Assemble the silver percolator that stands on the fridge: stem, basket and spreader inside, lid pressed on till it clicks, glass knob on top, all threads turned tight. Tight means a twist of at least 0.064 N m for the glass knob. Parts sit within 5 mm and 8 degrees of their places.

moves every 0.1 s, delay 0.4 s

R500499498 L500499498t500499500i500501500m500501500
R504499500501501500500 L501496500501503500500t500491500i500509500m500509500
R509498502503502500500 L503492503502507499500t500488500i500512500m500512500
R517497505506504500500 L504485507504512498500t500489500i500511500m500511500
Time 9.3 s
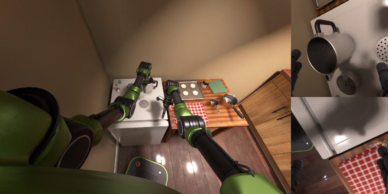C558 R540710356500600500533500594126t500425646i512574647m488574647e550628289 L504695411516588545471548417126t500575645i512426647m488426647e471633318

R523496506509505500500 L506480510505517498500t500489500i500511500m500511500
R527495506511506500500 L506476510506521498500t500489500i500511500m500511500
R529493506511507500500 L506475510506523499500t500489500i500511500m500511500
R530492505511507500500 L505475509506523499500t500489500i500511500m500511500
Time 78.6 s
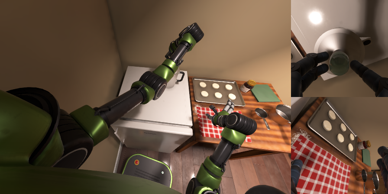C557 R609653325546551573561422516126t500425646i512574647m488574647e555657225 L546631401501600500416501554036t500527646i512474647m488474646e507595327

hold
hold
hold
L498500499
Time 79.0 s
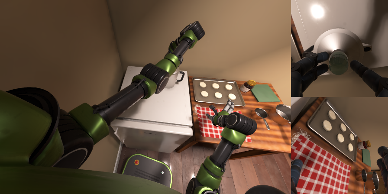C557 R609653325546551573561422516126t500425646i512574647m488574647e555657225 L546631401500600500408500539037t500527646i512474647m488474646e508589329

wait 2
Lt500495500i500506500m500505500
hold
Lt500495500
Lt500495500i500501500m500505500
L498500499t500498499i500502499m500501500
L498501499500504500500t500495498i500505498m500503499
L498501499500521500500t500492497i500508498m500505498
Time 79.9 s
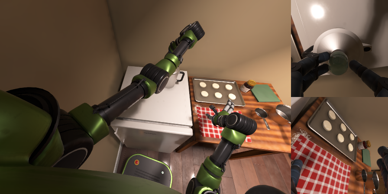C557 R609653325546551573561422516126t500425646i512574647m488574647e555657225 L546631402500600500408500539031t500524646i512477647m488476646e508589329

L499501499500539500500t500494498i500506498
L499501499500552500500t500494498i500507498
L499501499501557500500t500493498m500505499
L498501499501559500500t500492498
L499501499501560500500m500505499
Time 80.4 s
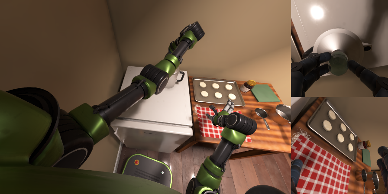C557 R609653325546551573561422516126t500425646i512574647m488574647e555657225 L546631402500600500411500546027t500522645i512478647m488478646e507591328

L499501499500560500500
L499501499500556500500
L498501499501539499500
L498501499501521499500
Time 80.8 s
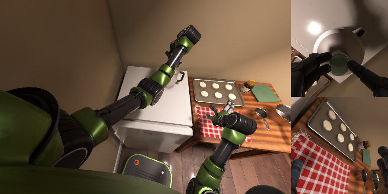C557 R609653325546551573561422517126t500425646i512574647m488574647e556657225 L546632402500600500457500590026t500522645i512478646m488478646e503607323

hold
hold
hold
L498499499t500494498i500505499m500504499
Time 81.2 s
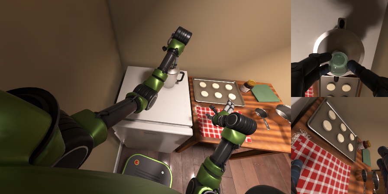C557 R609653325546551573561422517126t500425646i512574647m488574647e556657225 L546632402499600500520500598026t500522645i512478646m488479646e497615322

L498498499500499500500t500498500i500502500m500501500
Lt500501500i500499500m500499500
L499498499500496500500t500502500i500498500m500498500
L499499499500480500500t500503500i500496500m500497500
L498499499500461500500t500503500m500497500
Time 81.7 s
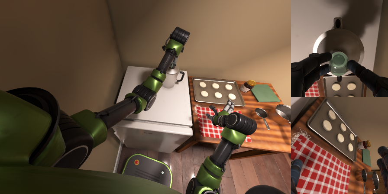C557 R609653325546551573561422516126t500425646i512574647m488574647e555657225 L546632402500600501526499596026t500522645i512478646m488479646e496615322

L499499499500448500500i500498500
L499498499500443500500t500502500i500499500
L499499499501442500500
L499499499501441500500i500499500m500499500
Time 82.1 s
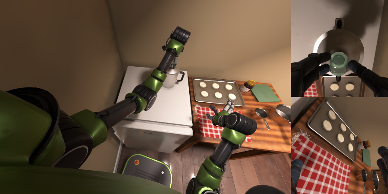C557 R609653325546551573561422516126t500425646i512574647m488574647e556657225 L546631402500600500519500598031t500524645i512477647m488476646e497615322

L499499499501441500500
L498498499500444500500
L497498499500461501500
hold
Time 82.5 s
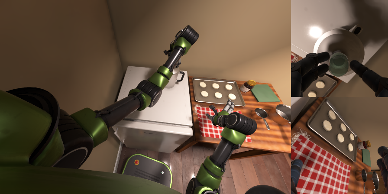C557 R609653325546551573561422516126t500425646i512574647m488574647e555657225 L546632402500600500455501589035t500527645i512474647m488474646e502607324

hold
hold
hold
L499499499t500496500i500504500m500504500
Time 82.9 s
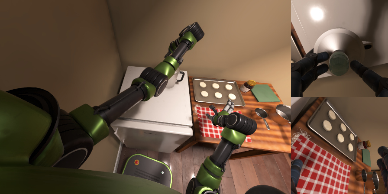C557 R609653325546551573561422516126t500425646i512574647m488574647e555657225 L546631401500600500410500544036t500527645i512474647m488474646e507591328

Lt500495500i500505500m500505500
Lt500495500i500505500
Lt500495500i500505500m500505500
L499500499t500495500i500500499m500499500
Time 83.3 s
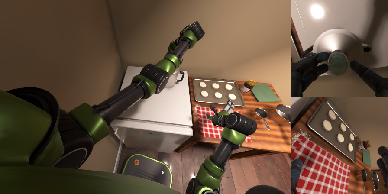C557 R609653325546551573561422516126t500425646i512574647m488574647e555657225 L546631402500600500408500539036t500527645i512474647m488474646e507589329

L499501499500504500500t500497499i500502499m500502499
L499502499500521499500t500494498i500505499m500504499
L499502499500539499500t500492497i500508498m500508498
L499501499500552500500m500507498
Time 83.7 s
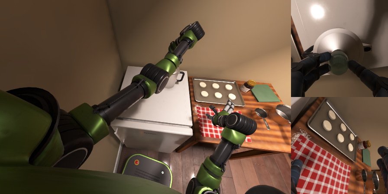C557 R609653325546551573561422516126t500425646i512574647m488574647e555657225 L546631402500600500408500539028t500522646i512478647m488478647e507589329

L499501499501557500500
L499501499501559500500
L499501499501560500500
L499501499501560500500m500505499
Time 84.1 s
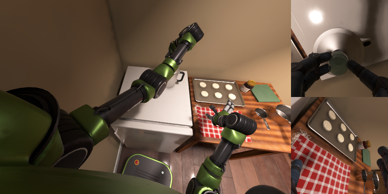C557 R609653325546551573561422516126t500425646i512574647m488574647e556657225 L546632402501600500423501564026t500521645i512478646m488478646e506596327

L499501499501556500500
L499501499501539500500
hold
L499501499500507499500
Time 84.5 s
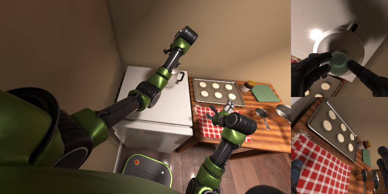C557 R609653325546551573561422517126t500425646i512574647m488574647e556657225 L546632402500600500483500598026t500521645i512478646m488479646e501610323

hold
hold
hold
L498500499t500494498i500505499m500504499
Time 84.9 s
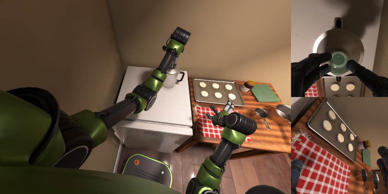C557 R609653325546551573561422516126t500425646i512574647m488574647e556657225 L547632402500600501525499597026t500521645i512478646m488479646e497615322

L498498499t500498500i500502500m500501500
Lt500501500i500499500m500499500
L498498499500496500500t500502500i500498500m500498500
L498499499500480500500t500503500i500496500m500496500
L498499499500461500500t500503500
L499499499500448500500i500498500
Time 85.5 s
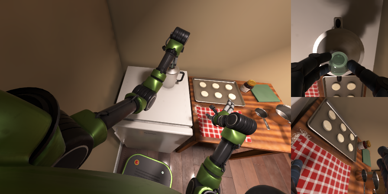C557 R609653325546551573561422516126t500425646i512574647m488574647e556657225 L547632402500600500526499597026t500522645i512478646m488478646e496615322

L500498499500443500500t500502500m500499500
L499499499501442500500t500502500
L499499499501441501500i500499500
L499499499500441501500
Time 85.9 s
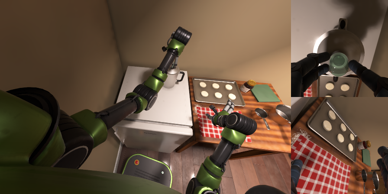C557 R609653325546551573560422516126t500425646i512574647m488574647e556657225 L546632402500600500505500600033t500525646i512475647m488475646e498614322

L498498499500444501500
L497498499501461500500
hold
L498499499500494500500
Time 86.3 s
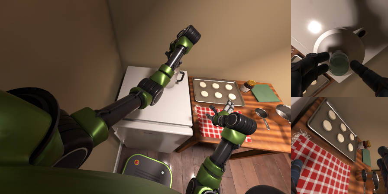C557 R609653325546551573561422516126t500425646i512574647m488574647e555657225 L546632402501600500440501580036t500527646i512474647m488474646e504604324

hold
hold
hold
Lt500496500i500504500m500504500
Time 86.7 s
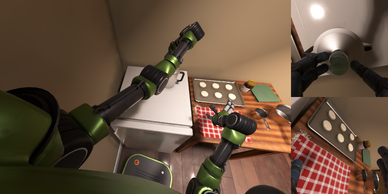C557 R609653325546551573561422516126t500425646i512574647m488574647e555657225 L546632402500600501408500540036t500527646i512474647m488474646e507590328

Lt500495500i500505500m500505500
Lt500495500i500505500
L498499498500501500500t500495500i500505500m500505500
L498500499t500499500i500501500m500501500
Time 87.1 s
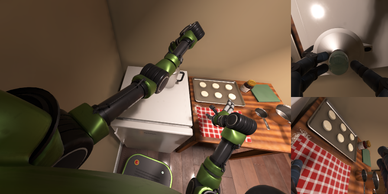C557 R609653325546551573561422516126t500425646i512574647m488574647e555657225 L546632402500600500408500539036t500527646i512474647m488474646e508589329

L498501499500504500500t500496499i500503499m500502499
L499501499500520500500t500493497i500505498m500505498
L499502499500539500500t500491497i500507498m500507498
L499502499500552500500i500507498
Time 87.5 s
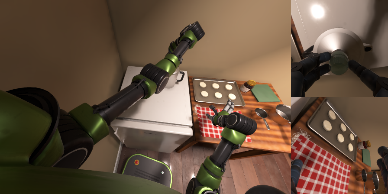C557 R609653325546551573561422516126t500425646i512574647m488574647e555657225 L546632402500600500408500539028t500523646i512477647m488478647e508589329

L499501499501558500500i500507498
L499501499501559500500
L499501499501559500500
L499501499501559500500
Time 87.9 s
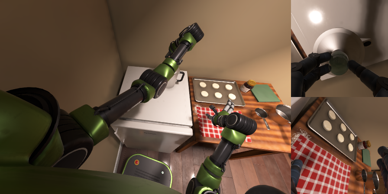C557 R609653325546551573561422516126t500425646i512574647m488574647e555657225 L546632402500600500423500564027t500522645i512478646m488479646e506595327

L499501499501556500500
L498501499501540500500
hold
hold
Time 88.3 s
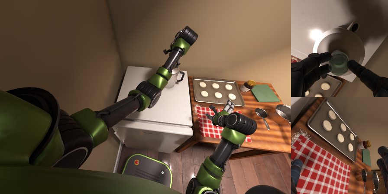C557 R609653325546551573561422516126t500425646i512574647m488574647e555657225 L547632402500600500482500598026t500522645i512478646m488479646e501610323

hold
hold
L498499499t500494498i500505499m500504499
L498498499t500498500i500502500m500501500
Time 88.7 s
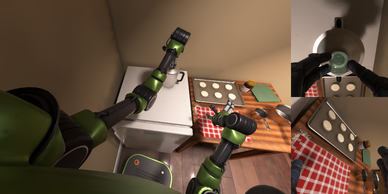C557 R609653325546551573561422516126t500425646i512574647m488574647e556657225 L547632402500600501525499597026t500522645i512478646m488479646e496615322

Lt500501500i500499500m500499500
L498499499500497500500t500502500i500498500m500498500
L498499499500480500500t500503500i500496500m500497500
L498499499500461499500m500497500
L499499499500448499500t500502500i500498500
L500498500500443500500m500498500
